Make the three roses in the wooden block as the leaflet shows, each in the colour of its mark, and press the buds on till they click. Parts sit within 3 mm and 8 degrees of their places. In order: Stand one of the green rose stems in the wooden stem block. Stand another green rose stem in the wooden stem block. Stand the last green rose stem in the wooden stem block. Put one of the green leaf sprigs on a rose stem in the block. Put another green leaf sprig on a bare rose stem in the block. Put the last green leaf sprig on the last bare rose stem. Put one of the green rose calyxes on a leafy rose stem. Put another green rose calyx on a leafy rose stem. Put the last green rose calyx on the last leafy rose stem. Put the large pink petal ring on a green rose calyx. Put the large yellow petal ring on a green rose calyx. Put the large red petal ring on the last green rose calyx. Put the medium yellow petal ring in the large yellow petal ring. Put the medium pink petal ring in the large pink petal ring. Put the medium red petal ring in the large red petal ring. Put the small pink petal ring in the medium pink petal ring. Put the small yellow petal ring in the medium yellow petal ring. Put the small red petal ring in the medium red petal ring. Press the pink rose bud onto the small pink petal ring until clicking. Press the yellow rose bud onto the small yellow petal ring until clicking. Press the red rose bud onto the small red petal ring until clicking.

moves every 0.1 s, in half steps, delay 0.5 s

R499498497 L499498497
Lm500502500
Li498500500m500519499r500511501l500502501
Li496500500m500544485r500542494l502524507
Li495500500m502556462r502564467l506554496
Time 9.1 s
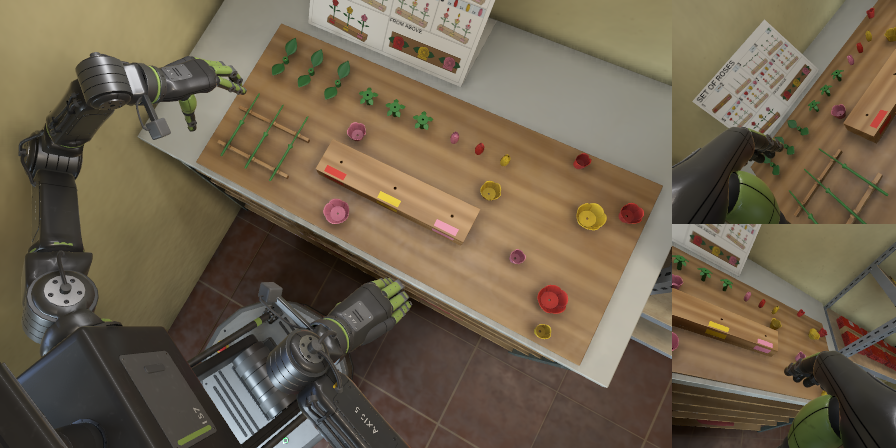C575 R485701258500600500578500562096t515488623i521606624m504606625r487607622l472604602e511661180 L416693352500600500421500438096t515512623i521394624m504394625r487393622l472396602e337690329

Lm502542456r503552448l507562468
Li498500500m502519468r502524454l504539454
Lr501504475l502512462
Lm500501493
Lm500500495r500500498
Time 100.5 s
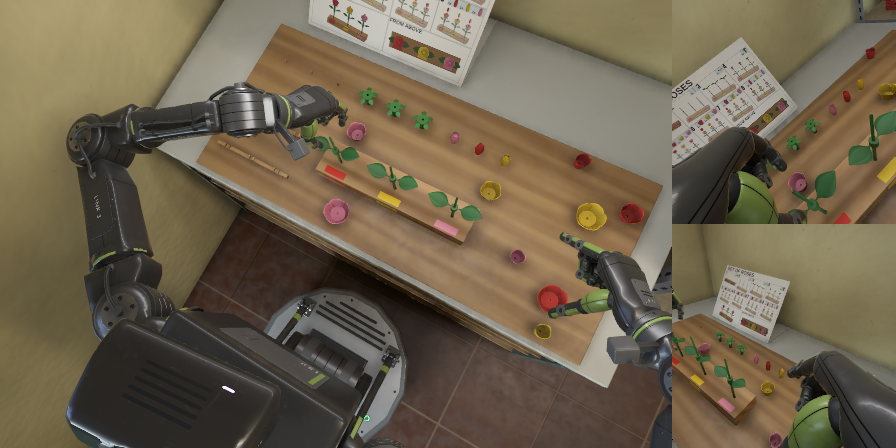C575 R561687269450585518521492597072t515488623i516605624m506544574r490540566l478539560e565671166 L471699343513598487425501434030t515485624i515422626m506456574r490460566l478461560e373675329

L544574551490522494500
L541578547493516495500
L538582544497508497500
L535584541
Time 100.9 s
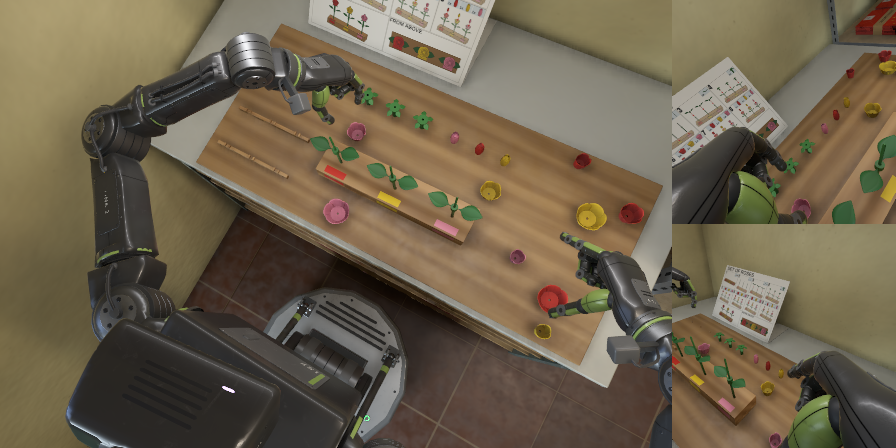C575 R561688269450585518521492597072t515488623i516605624m506544574r490540566l478539560e565671166 L480700353513596477416499446031t515485624i515422626m506456574r490460566l478461560e384677331

L531584535
L525580528503500499500
L513564516
L502542505
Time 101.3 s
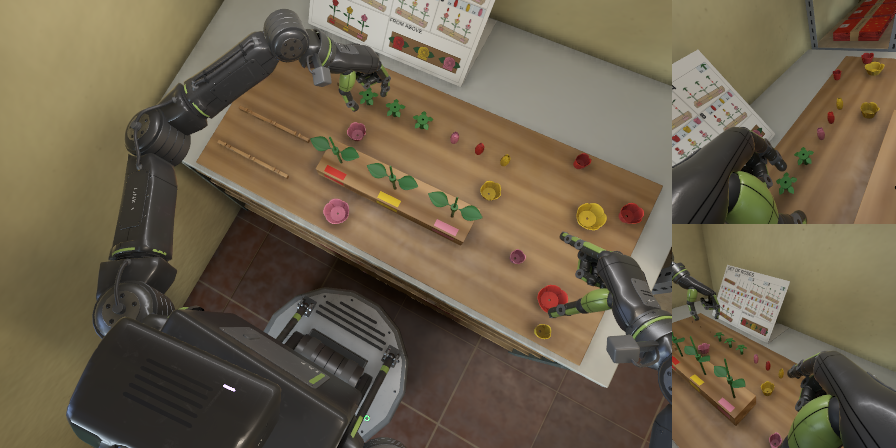C575 R561688269450585518521492597072t515488623i516605624m506544574r490540566l478539560e565671166 L491718365514594468409499459031t515485624i515422626m506456574r490460566l478461560e400686331

L497518501
L498504499
hold
hold
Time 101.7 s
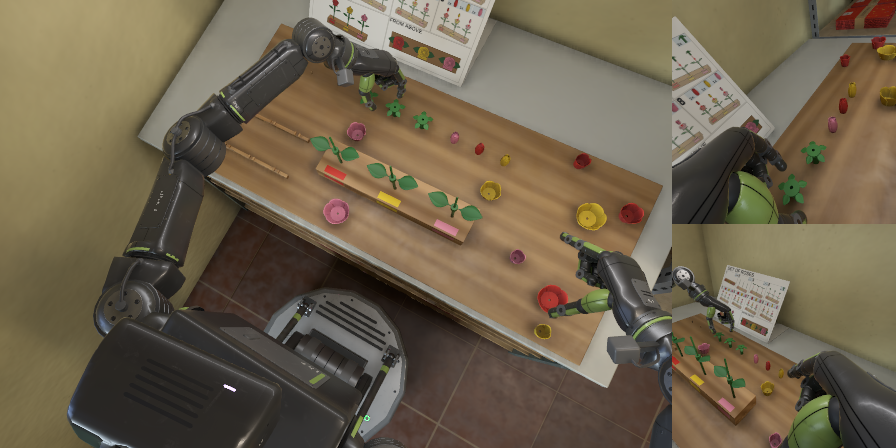C575 R561688269450585518521492597072t515488623i516605624m506544574r490540566l478539560e565671166 L497734371514594468409500459031t515485624i515422626m506456574r490460566l478461560e411692329

L508504501
L516512502500498500500
L513518501
L506526500
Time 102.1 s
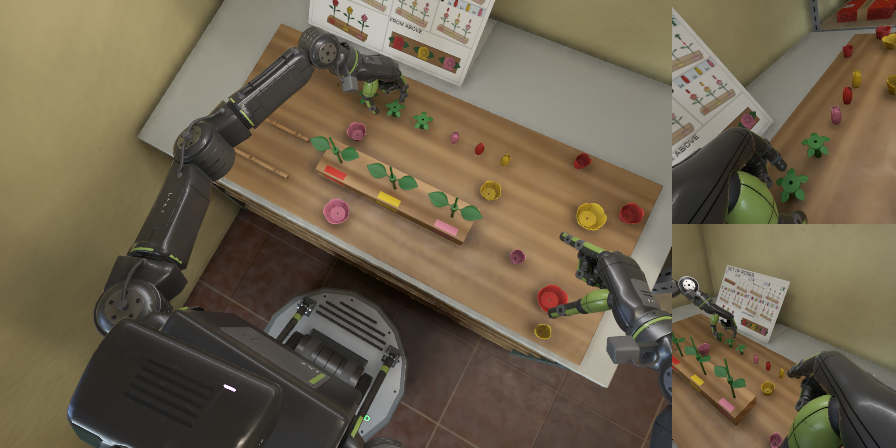C575 R561687269450585518521492597072t515488623i516605624m506544574r490540566l478539560e565671165 L497738372514594469409500459031t515485624i515422626m506456574r490460566l478461560e412693329

L500530500
L498528499
L496526498
L496520498
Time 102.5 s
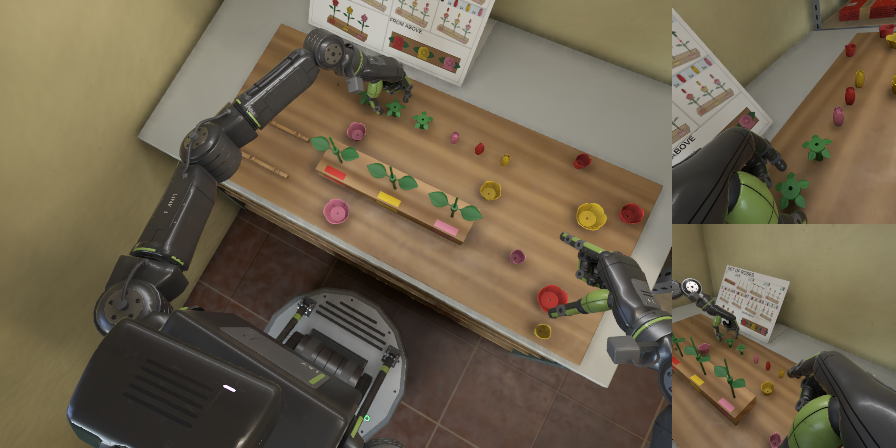C575 R561688269450585518521492597072t515488623i516605624m506544574r490540566l478539560e565671166 L500741372514594469409500458031t515485624i515422626m506456574r490460566l478461560e416694327

L498510499
hold
L497500497m500500501
Lt500494500i500506500
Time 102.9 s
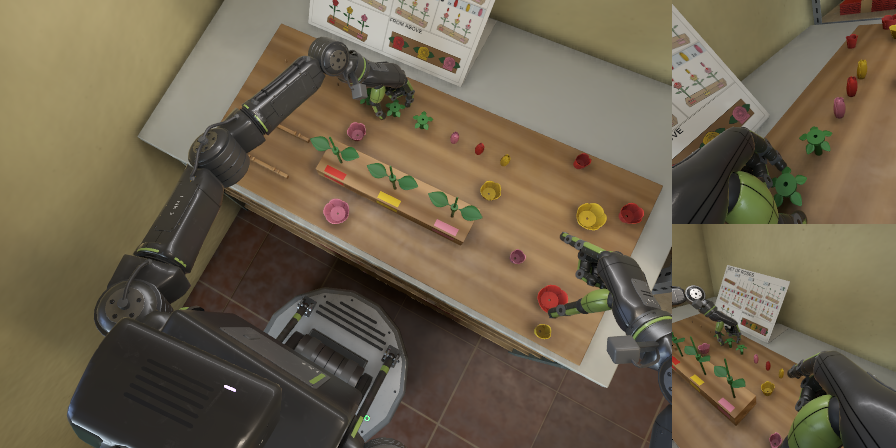C575 R561688269450585518521492597072t515488623i516605624m506544574r490540566l478539560e565671166 L500748372514594469409500458031t515485624i515422626m506456574r490460566l478461560e418697326

hold
hold
Lt500496500i500506500
Lt500497500i500506500
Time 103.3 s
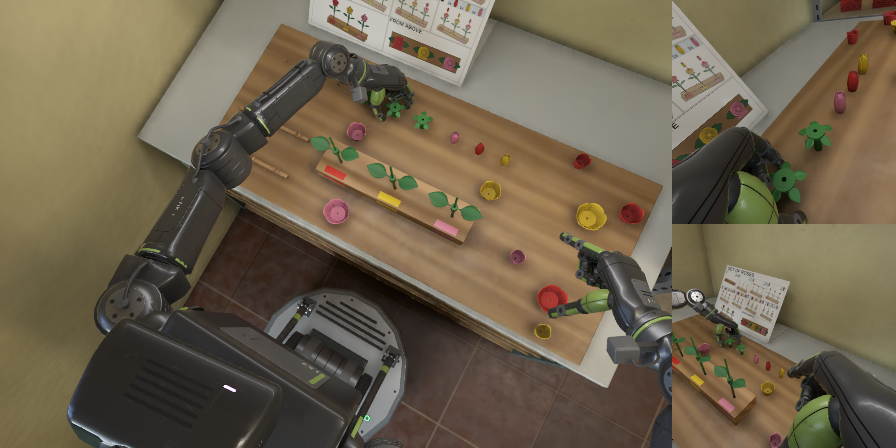C575 R561688269450585518521492597072t515488623i516605624m506544574r490540566l478539560e565671166 L500749373514594469409500458031t515485624i515422626m506456573r490460566l478461560e419697326

Lt500497500i500506500
Lt500496500i500506500
Lt500496500i500506500
Lt499496500i500506500
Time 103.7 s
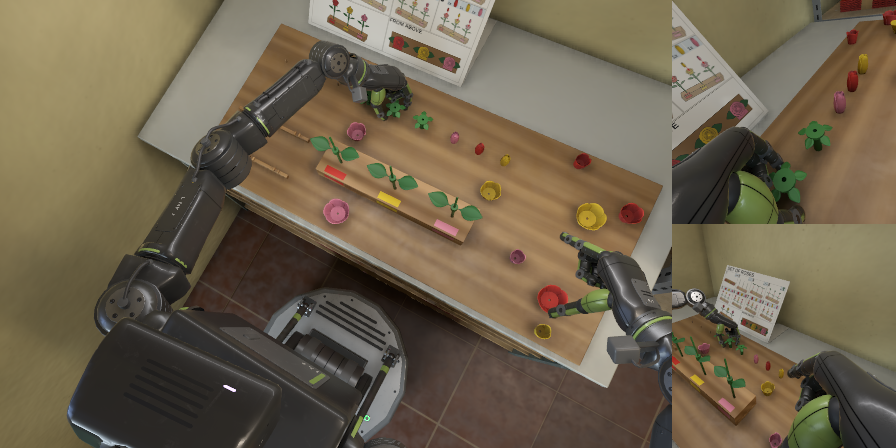C575 R561688269450585518521492597072t515488623i516605624m506544574r490540566l478539560e565671166 L500749373514594469409500458022t515479624i515428626m506456573r490460566l478461560e419697326

Lt499496500i500507500
Lt500496500i501507500
Lt500495500i501507500
Lt500495500i501507499
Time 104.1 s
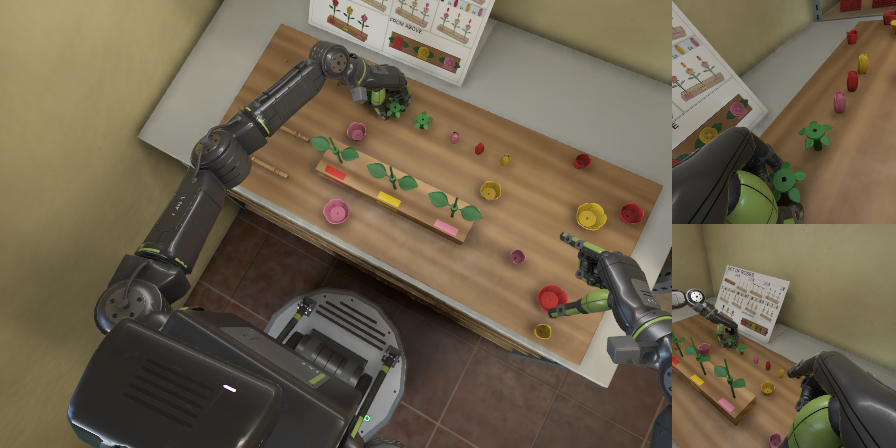C575 R561688269450585518521492597072t515488623i516605624m506544574r490540566l478539560e565671166 L500749373514594469409500458014t515475624i515435626m506456573r490460566l478461560e419697326

Lt500495500i500502499
Lt500495500
Lt500499500i500504499
Lt501496499i502509498m500500499r500500499l501499499
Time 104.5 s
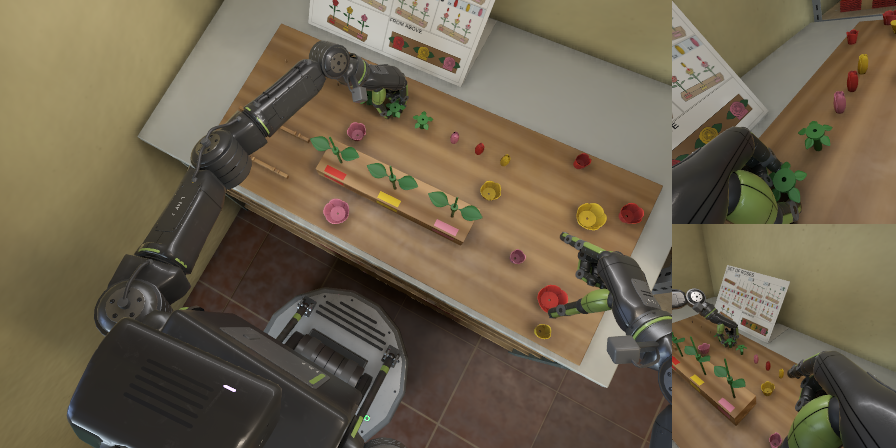C575 R561688269450585518521492597072t515488623i516605624m506544574r490540566l478539560e565671166 L500749373514594469409500458006t515470624i516442626m506456574r490460566l478461560e419697326

Lm500500497r500500497l501500497
Li501508498
Lm500500497r500500497l500500497
hold
